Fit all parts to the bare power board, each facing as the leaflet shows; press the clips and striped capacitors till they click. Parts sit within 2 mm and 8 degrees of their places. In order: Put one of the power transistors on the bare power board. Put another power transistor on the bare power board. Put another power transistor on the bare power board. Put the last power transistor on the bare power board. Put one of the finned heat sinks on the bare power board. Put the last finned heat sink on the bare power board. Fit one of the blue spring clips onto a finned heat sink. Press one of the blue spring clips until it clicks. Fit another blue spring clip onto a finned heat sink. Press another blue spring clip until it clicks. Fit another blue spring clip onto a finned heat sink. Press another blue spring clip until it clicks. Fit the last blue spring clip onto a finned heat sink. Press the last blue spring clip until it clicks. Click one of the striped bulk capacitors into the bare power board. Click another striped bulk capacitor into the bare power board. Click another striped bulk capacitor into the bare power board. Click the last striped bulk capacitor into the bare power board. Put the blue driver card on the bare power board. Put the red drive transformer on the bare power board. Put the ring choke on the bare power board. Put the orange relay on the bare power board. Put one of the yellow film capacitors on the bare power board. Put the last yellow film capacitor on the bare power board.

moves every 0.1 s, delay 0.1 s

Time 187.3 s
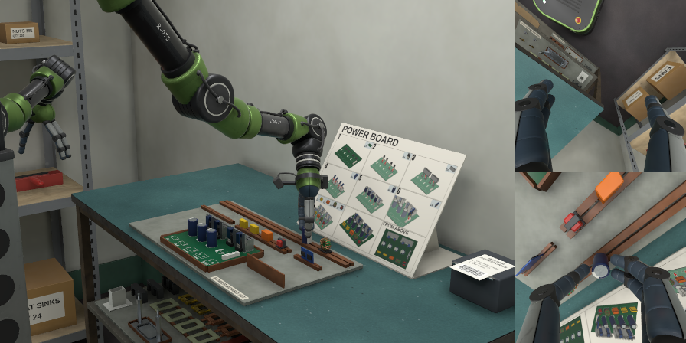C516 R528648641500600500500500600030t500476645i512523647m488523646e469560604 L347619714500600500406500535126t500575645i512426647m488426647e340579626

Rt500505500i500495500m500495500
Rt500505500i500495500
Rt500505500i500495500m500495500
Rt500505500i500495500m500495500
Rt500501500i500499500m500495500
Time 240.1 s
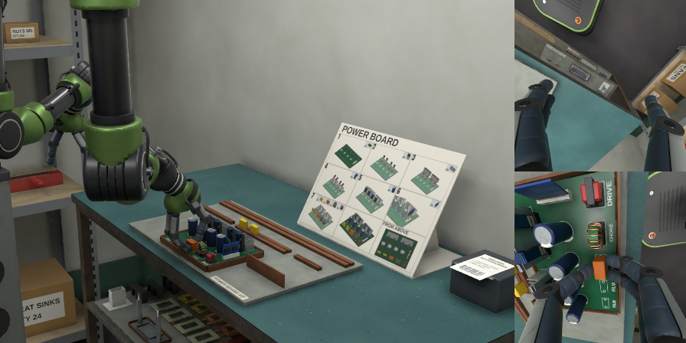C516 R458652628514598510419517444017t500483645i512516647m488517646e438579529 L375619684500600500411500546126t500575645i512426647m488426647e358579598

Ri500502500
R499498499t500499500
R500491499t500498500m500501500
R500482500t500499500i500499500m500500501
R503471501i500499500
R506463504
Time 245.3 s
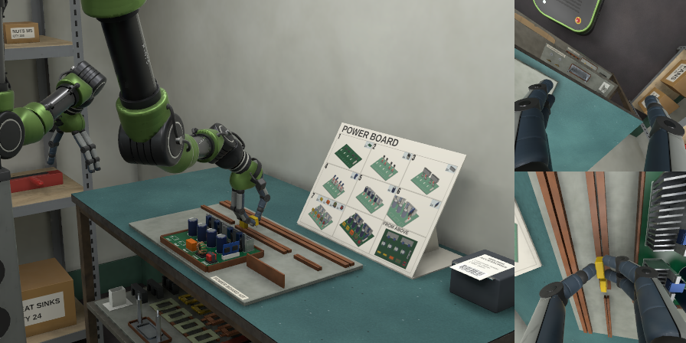C516 R494645656514598510419518445007t500488645i512511647m488512647e448573560 L375619684500600500411500546126t500575645i512426647m488426647e358579598

R447476476
R435486471
R428495467
R426500466
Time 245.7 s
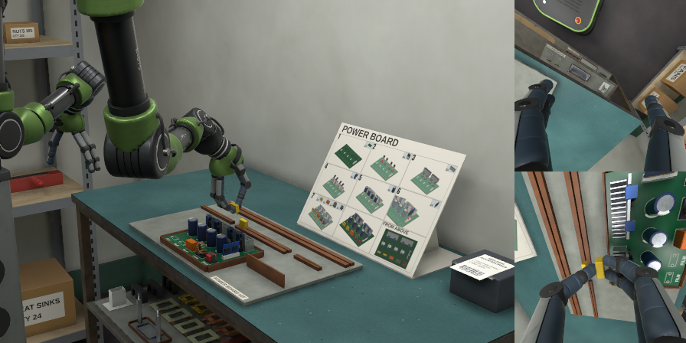C516 R480636650515598511419518444007t500488645i512511647m488512647e442577550 L375619684500600500411500546126t500575645i512426647m488426647e358579598

R433508469
R442516473
R458526480
R472532487
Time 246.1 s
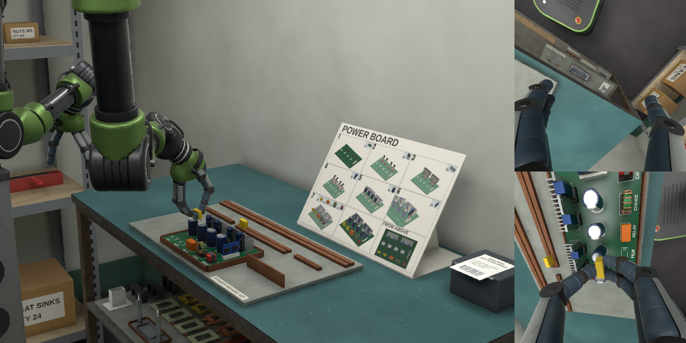C516 R459637641515598511419518444007t500488645i512511647m488512647e437579539 L375619684500600500411500546126t500575645i512426647m488426647e358579598

R484531493
R492525496
R497515498
R499507498
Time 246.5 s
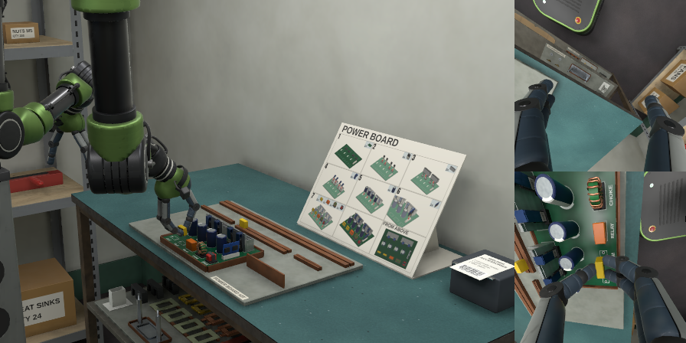C516 R452647638515598510419518444007t500488645i512511647m488512647e437579538 L375619684500600500411500546126t500575645i512426647m488426647e359579598

hold
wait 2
R500500499
hold
R500501499500501500500
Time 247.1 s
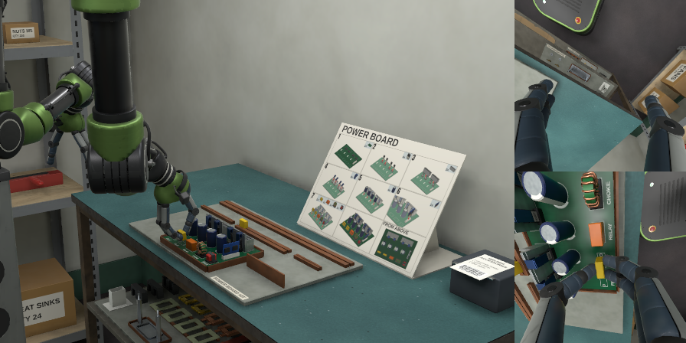C516 R451649637514598510419518444007t500488645i512511647m488512647e437579538 L375619684500600500411500546126t500575645i512426647m488426647e359579598

R500503499500502499500
R500504499
R500505499
R500505499
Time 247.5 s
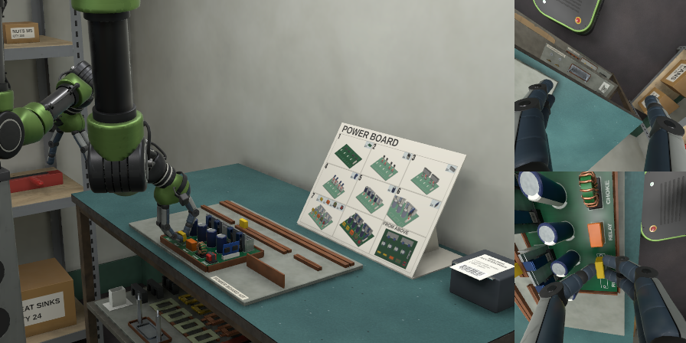C516 R451650637515598510418518446007t500488645i512511647m488512647e436579538 L375619684500600500411500546126t500575645i512426647m488426647e358579598

R500505499
R500505499
R500505499
Rt500507498m500492497
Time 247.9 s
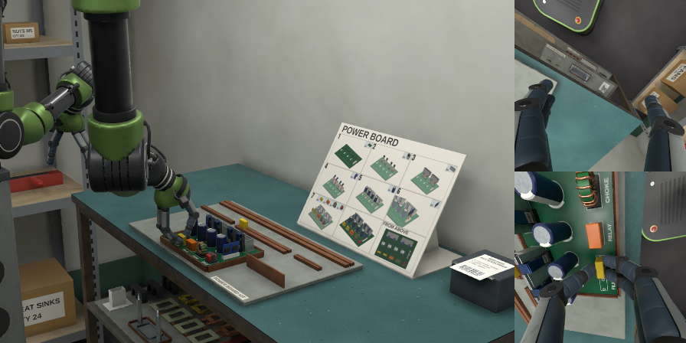C516 R451652637515598510418518446007t500488645i512511647m488512647e436579539 L375619684500600500411500546126t500575645i512426647m488426647e359579598

hold
R500499499
hold
hold
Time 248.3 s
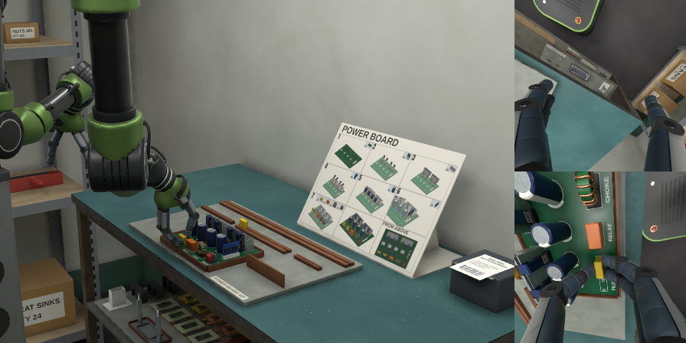C516 R451652638515598510418518446007t500487645i512511647m488511646e436579539 L375619684500600500411500546126t500575645i512426647m488426647e359579598

hold
hold
hold
Rm500494498
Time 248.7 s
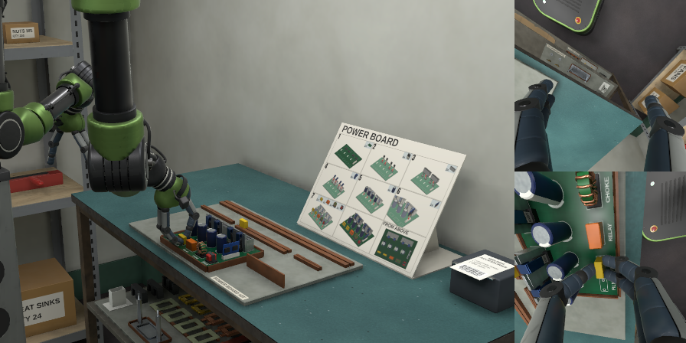C516 R452652638515598510418518446007t500487645i512511647m488511646e436579539 L375619684500600500411500546126t500575645i512426647m488426647e359579598

Rt500504499i500496499m500497499
R500500499t500499500i500501500m500501500
Rt500498500i500502500m500502500
Rt500497500i500503500m500503500
Rt500497500i500503500m500503500
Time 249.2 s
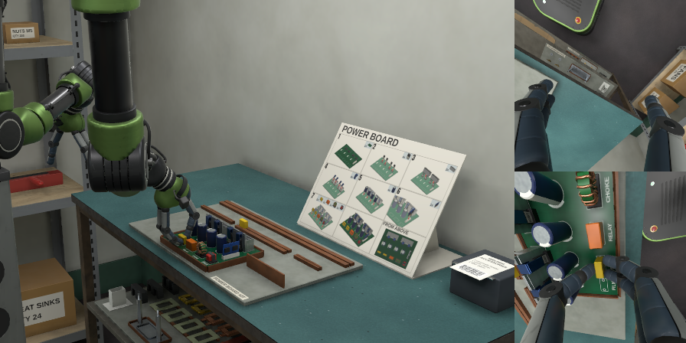C516 R452652638515598510418518446010t500486646i512512647m488513647e436579539 L375619684500600500411500546126t500575645i512426647m488426647e359579598

hold
Rt500499500i500502500
hold
hold
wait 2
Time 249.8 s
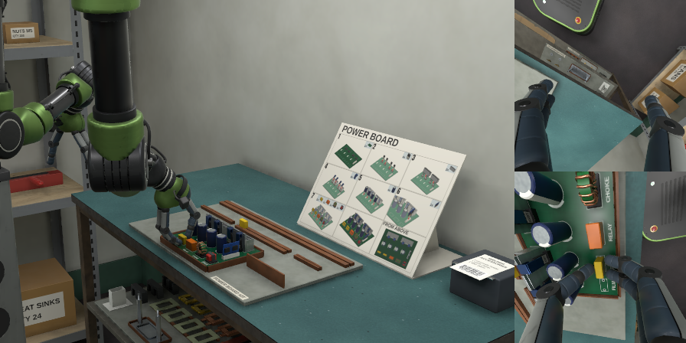C516 R452652638515598510418518446015t500483646i512515647m488515647e436579539 L375619684500600500411500546126t500575645i512426647m488426647e359579598

hold
hold
hold
hold
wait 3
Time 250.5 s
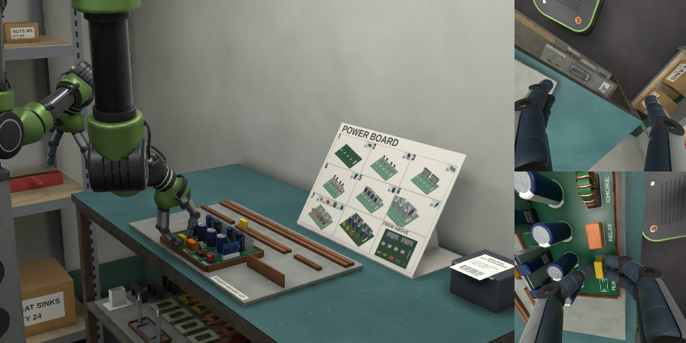C516 R452652638515598510418518446015t500483646i512515647m488515647e436579539 L375619684500600500411500546126t500575645i512426647m488426647e359579598

hold
R500492499
R501483499t500499500i500502500m500502500
R503472501i500503500
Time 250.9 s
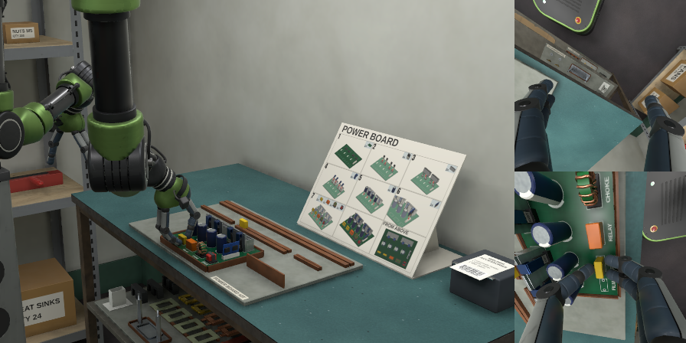C516 R452652638515598510418518446015t500483646i512515647m488515647e436579539 L375619684500600500411500546126t500575645i512426647m488426647e359579598

R508466505
R517466513500499499500
R527470521501499499500
R540479531501499498500
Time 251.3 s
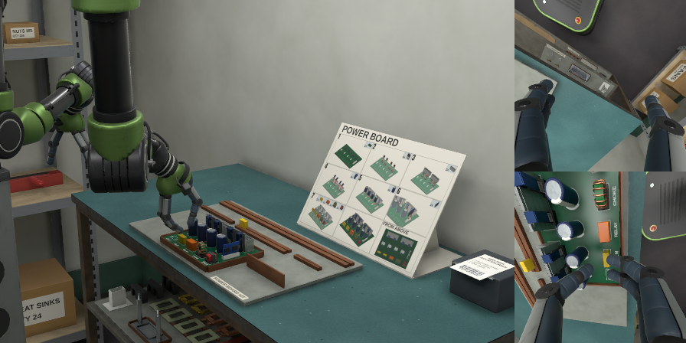C516 R454643639515598510418518446018t500482646i512518647m488517647e437579539 L375619684500600500411500546126t500575645i512426647m488426647e359579598

R550487539
R558493545501499498500
R560498547
R557503543502499498500
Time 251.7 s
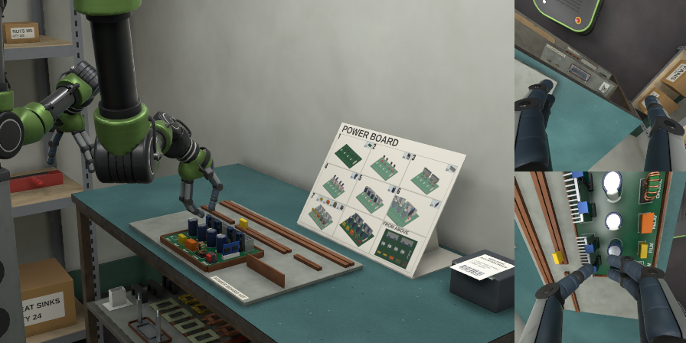C516 R468637650517598511419520445018t500482646i512518647m488517647e439577549 L375619684500600500411500546126t500575645i512426647m488426647e358579598

R551508538502499498500
R540515529
R528520521
R516522512501499499500
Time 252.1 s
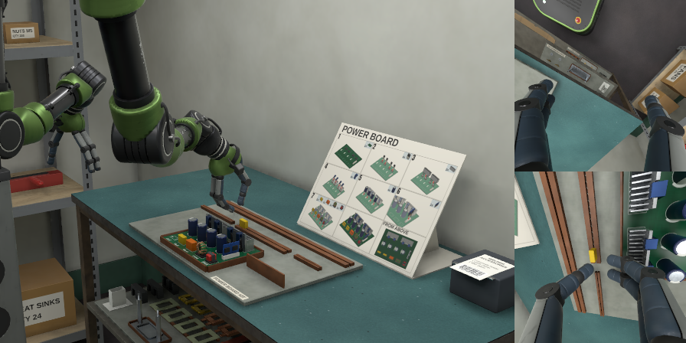C516 R484640664518598512420521444018t500482646i512518647m488517647e444572564 L375619684500600500411500546126t500575645i512426647m488426647e358579598

R508519505
R503513501
hold
hold
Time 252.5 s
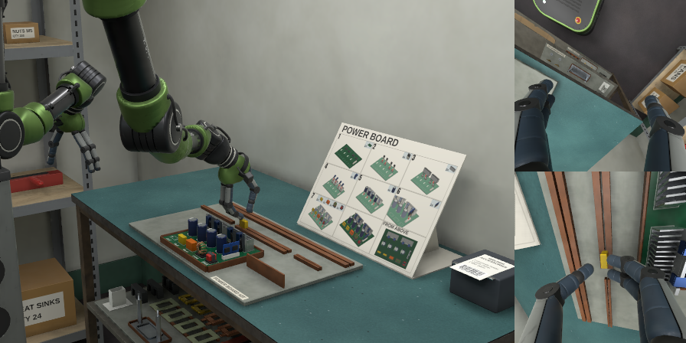C516 R489646667519597512420522444018t500482646i512518647m488517647e447569570 L375619684500600500411500546126t500575645i512426647m488426647e358579598

hold
hold
R499504498
R499508498
R499511498501501500500
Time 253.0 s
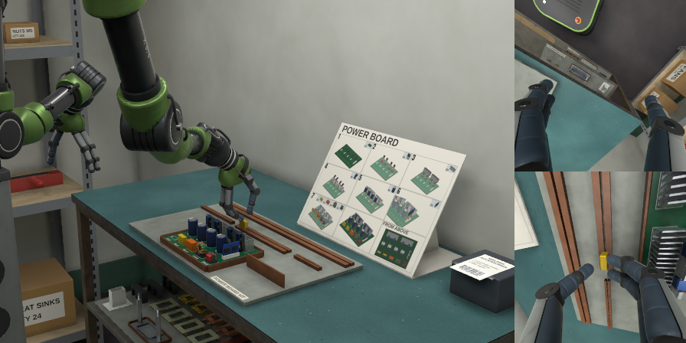C516 R489647667519597513420523444018t500482646i512518647m488517647e447568570 L375619684500600500411500546126t500575645i512426647m488426647e358579598

R499512499
R500511499
R500509499
R500506498
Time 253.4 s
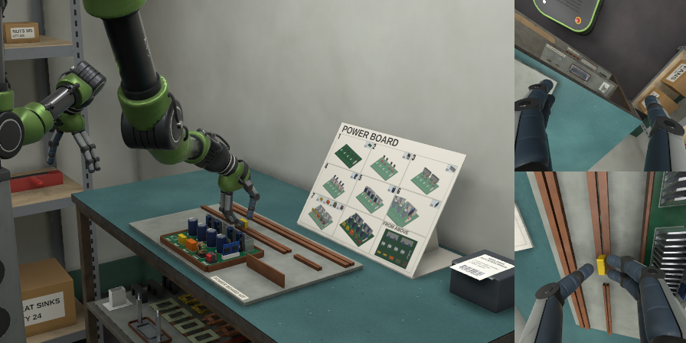C516 R488651667519597513420523445018t500482646i512518647m488517647e447568572 L375619684500600500411500546126t500575645i512426647m488426647e358579598

hold
hold
Rt500505500i500495500m500496500
Rt500506500m500495500
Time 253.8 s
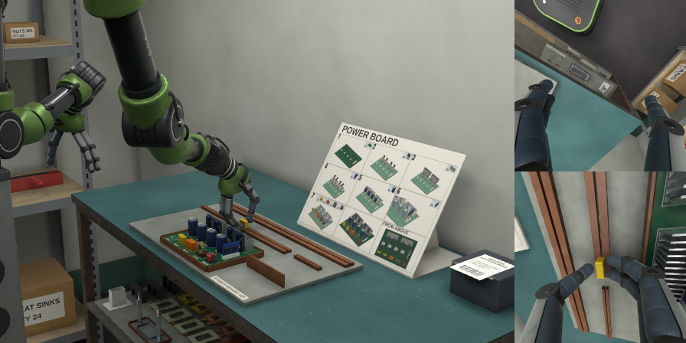C516 R489652667519597513420523445018t500482646i512518647m488517647e447567572 L375619684500600500411500546126t500575645i512426647m488426647e358579598

Rt500506500i500495500m500495500
Rt500506500i500500499m500500499
Rt500506499i500500499m500501499
Rt500502499i500497499m500498499
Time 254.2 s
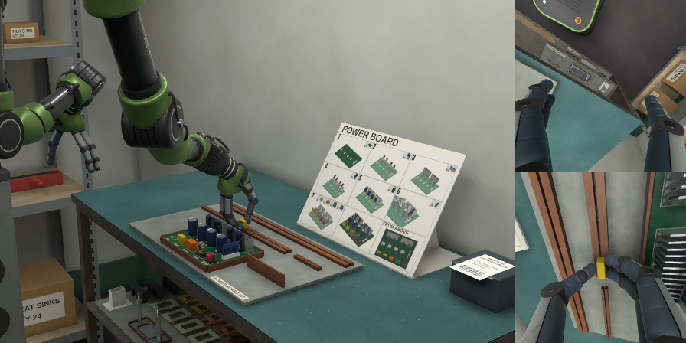C516 R488652667519597513420523445010t500488646i512515647m488515647e447567572 L375619684500600500411500546126t500575645i512426647m488426647e358579598

Rt500503498i500493499m500494499
Rt500505497i500490497m500490497
Rt500508496
Rm500492498
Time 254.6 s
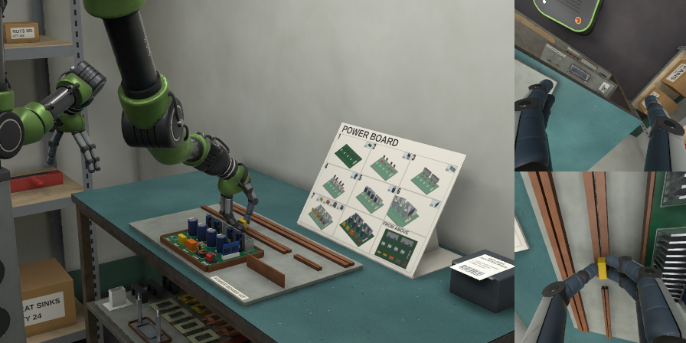C516 R488652667519597513420523445008t500490645i512515647m488515647e447567572 L375619684500600500411500546126t500575645i512426647m488426647e358579598

Rm500493498
hold
Rt500507497
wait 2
R500491500
R500481499
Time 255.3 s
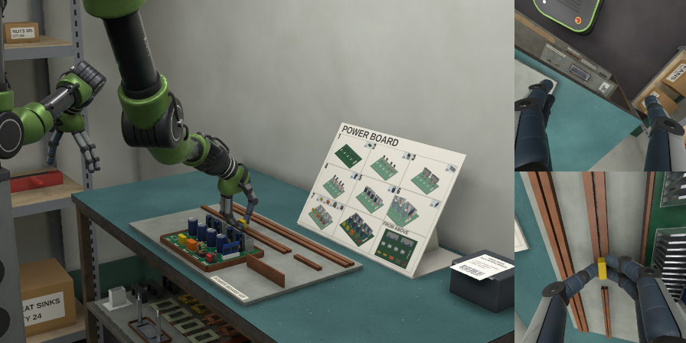C516 R488653667519597513420523445007t500491645i512515647m488514647e447567572 L375619684500600500411500546126t500575645i512426647m488426647e358579598

R495469497
R489461493
R476460487
R464465480
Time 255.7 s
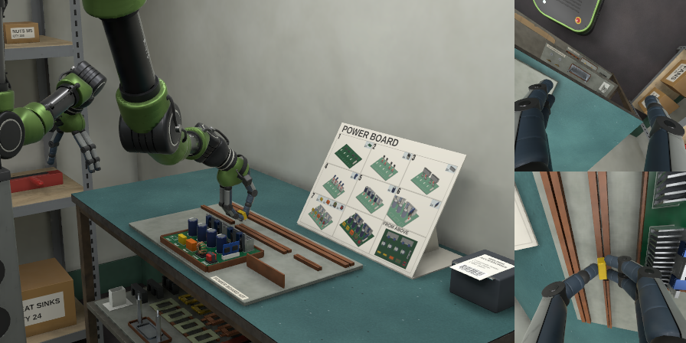C516 R487645666519597513420523445006t500491645i512514647m488514647e446570568 L375619684500600500411500546126t500575645i512426647m488426647e358579598

R448476473
R436486468
R429494464
R428500463
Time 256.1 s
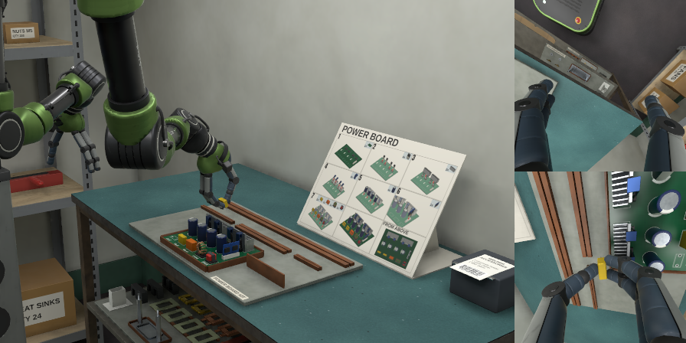C516 R474636660519597513420523445006t500491645i512514647m488514647e440574557 L375619684500600500411500546126t500575645i512426647m488426647e358579598

R434508466
R444516471
R459526479
R473532486
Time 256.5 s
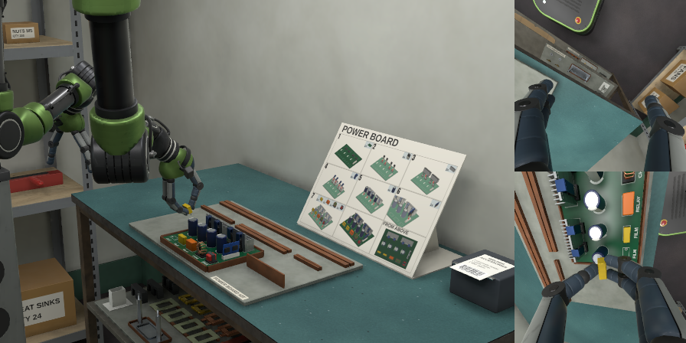C516 R452637649519597513420524445006t500491645i512514647m488514647e436577546 L375619684500600500411500546126t500575645i512426647m488426647e358579598

R485530491
R492525495
R497515497500500501500
hold
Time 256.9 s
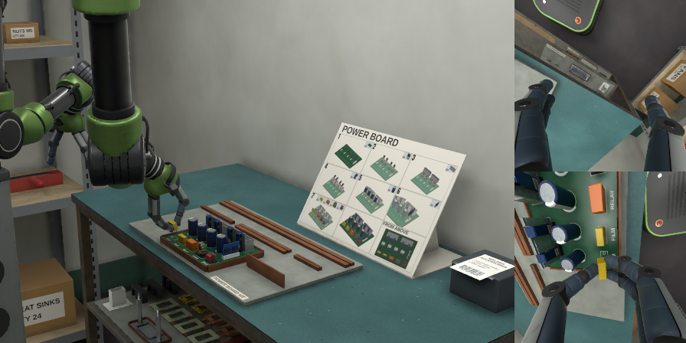C516 R445647646519597513420523445006t500491645i512514647m488514647e434578545 L375619684500600500411500546126t500575645i512426647m488426647e359579598

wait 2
R500500499
Rm500492497
hold
R500501499501499501500
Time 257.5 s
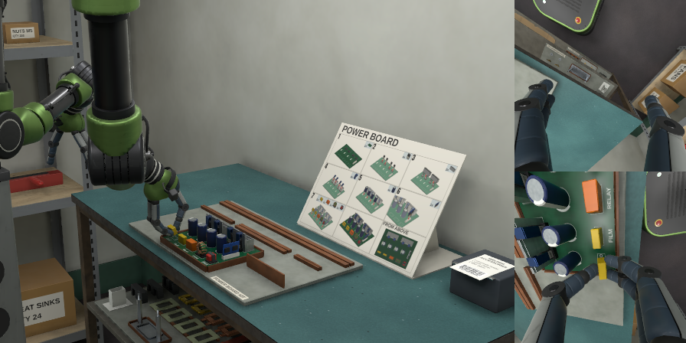C516 R445649645518597513420523445006t500491645i512514647m488514647e434577546 L375619684500600500411500546126t500575645i512426647m488426647e358579598

R501503499
R501504499
R501505499
R500505499
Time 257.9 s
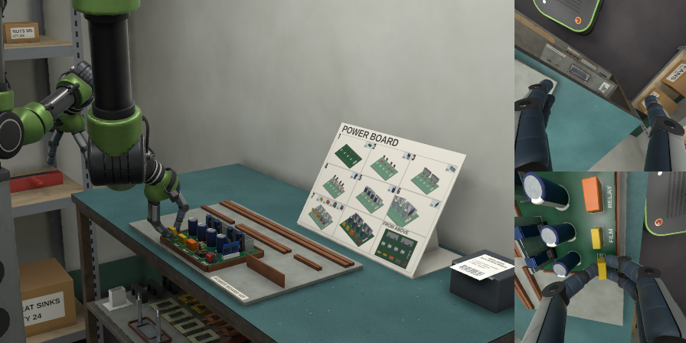C516 R445650646518597514420522444006t500491645i512514647m488514647e435578545 L375619684500600500411500546126t500575645i512426647m488426647e358579598

R500506499
R500506499
R500505499
hold
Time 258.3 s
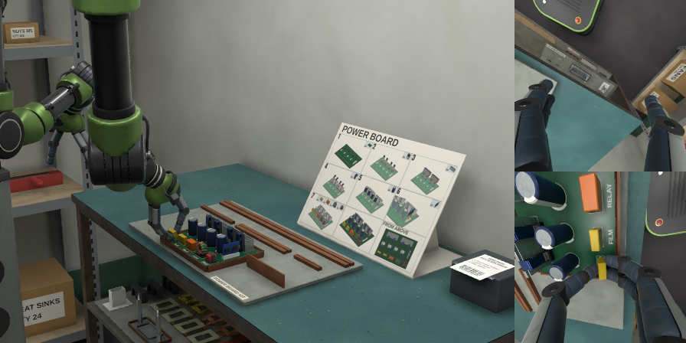C516 R445652646518597514420522444006t500491645i512514647m488514647e434577546 L375619684500600500411500546126t500575645i512426647m488426647e359579598

R500499499
R500499499
Rt500507497i500494498
hold
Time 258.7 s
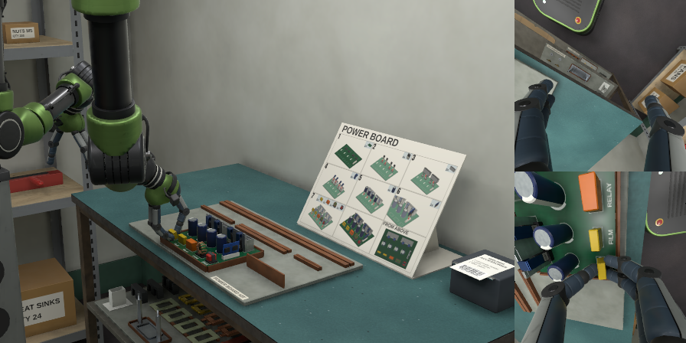C516 R446652646518597514420522444006t500490645i512514646m488513646e434577546 L375619684500600500411500546126t500575645i512426647m488426647e359579598

hold
hold
hold
hold
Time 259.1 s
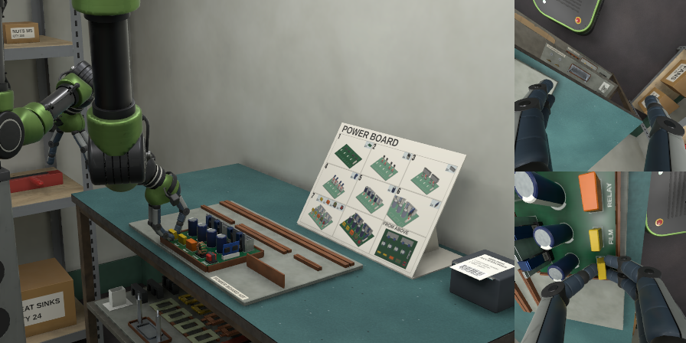C516 R445652646518597514420522444006t500490645i512514646m488513646e434577546 L375619684500600500411500546126t500575645i512426647m488426647e358579598

Rt500505498i500496499m500495498
Rt500501500i500499500m500499500
Rt500499500i500501500m500501500
Rt500498500i500503500m500502500
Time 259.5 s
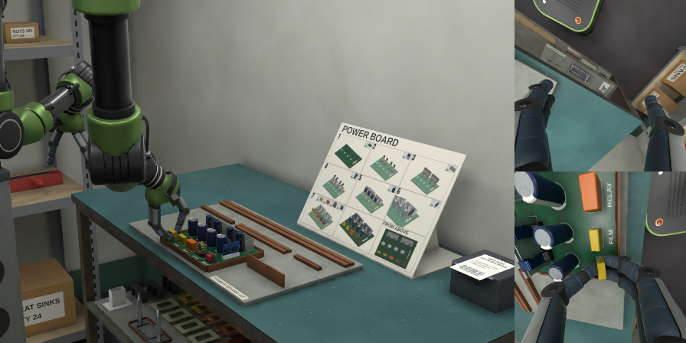C516 R445652646518597514420522444007t500490645i512514647m488514647e434577546 L375619684500600500411500546126t500575645i512426647m488426647e359579598

Rt500498500m500503500
hold
Ri500502500m500502500
Ri500502500m500502500
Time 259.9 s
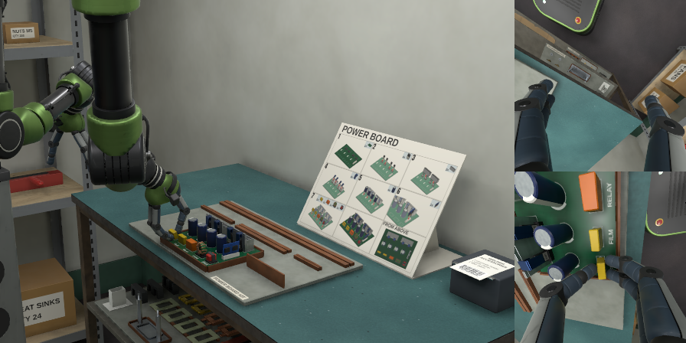C516 R445652646518597514420522444011t500487645i512516646m488516646e434577546 L375619684500600500411500546126t500575645i512426647m488426647e358579598

Ri500503500
Rm500502500
hold
Ri500502501
hold
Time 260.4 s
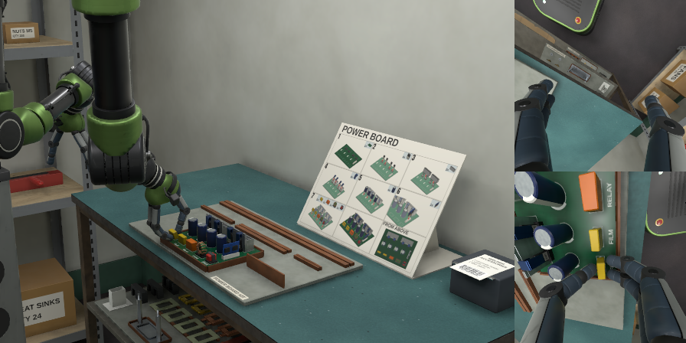C516 R445652646518597514420522444013t500487645i512517646m488517646e434577546 L375619684500600500411500546126t500575645i512426647m488426647e359579598

hold
R500500499
Rm500500501
hold
Rt500498499i500503501m500501500
R500499499t500498500
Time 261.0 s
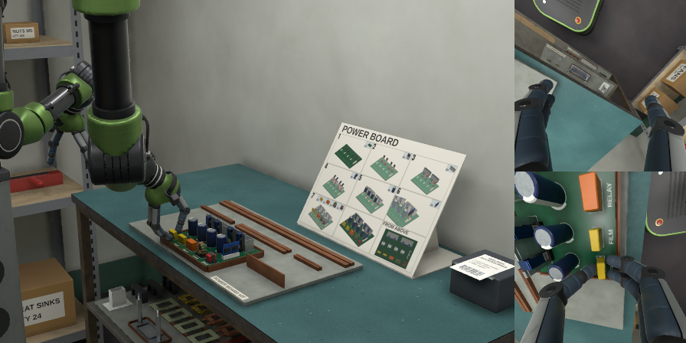C516 R445652646517597514420522444013t500487645i512517646m488517647e434577546 L375619684500600500411500546126t500575645i512426647m488426647e359579598

R500497499i500503501
R500494499t500495500i500506501m500503500
R500491499t500496500m500501500
R500487499t500493500i500505500m500503500
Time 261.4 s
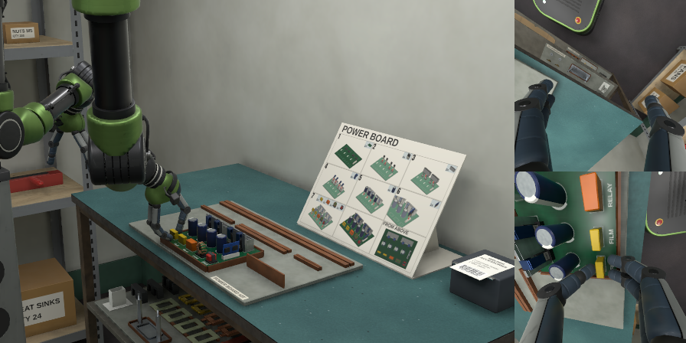C516 R446651646517598514420522444017t500484645i512520647m488519646e435577546 L375619684500600500411500546126t500575645i512426647m488426647e359579598

R500485498t500496500i500499499m500501500
R499483498t500495500i500500499m500503500
R498484497
R498487498
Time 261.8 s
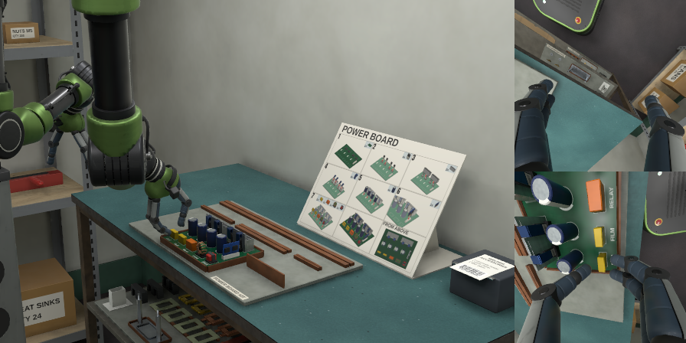C516 R446647646518597514420522444026t500478645i512522646m488521646e435578545 L375619684500600500411500546126t500575645i512426647m488426647e358579598

R499492498
Rm500501500
hold
hold
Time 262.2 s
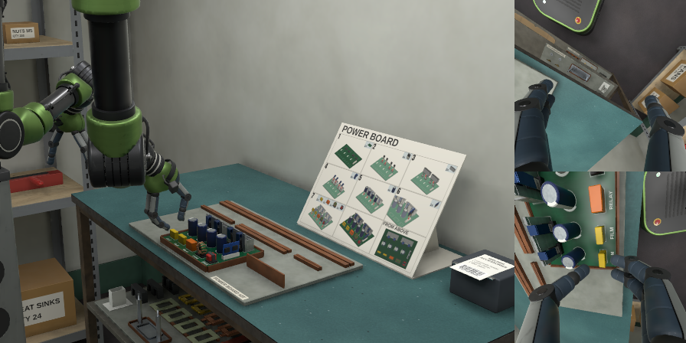C516 R445644645517597514420522444029t500476645i512523646m488523646e435578544 L375619684500600500411500546126t500575645i512426647m488426647e359579598

R497492496t500497500i500503500m500503500
R493484492t500495500i500505500m500505500
R487472487t500493500i500507500m500507500
R482464483
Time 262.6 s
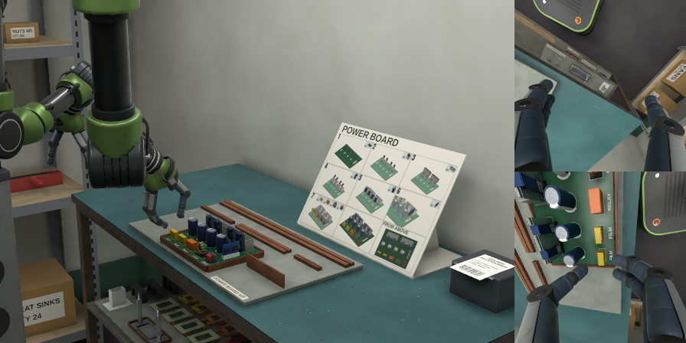C516 R444641644518597514420522444036t500473645i512526646m488526646e435578543 L375619684500600500411500546126t500575645i512426647m488426647e359579598

R480460481
R481462481
R485469484
R489477488
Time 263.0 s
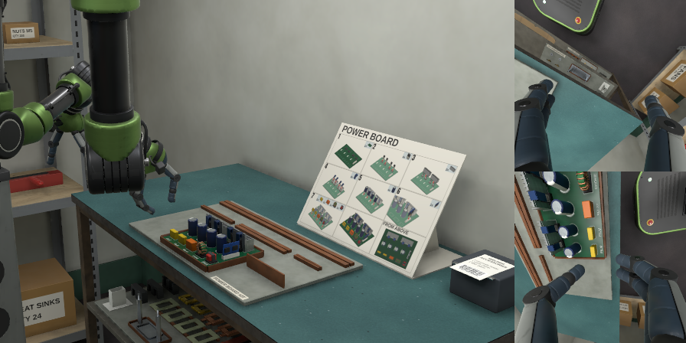C516 R438629639518597514420523444044t500469645i512530646m488530647e435579538 L375619684500600500411500546126t500575645i512426647m488426647e359579598

R493485493
hold
hold
hold
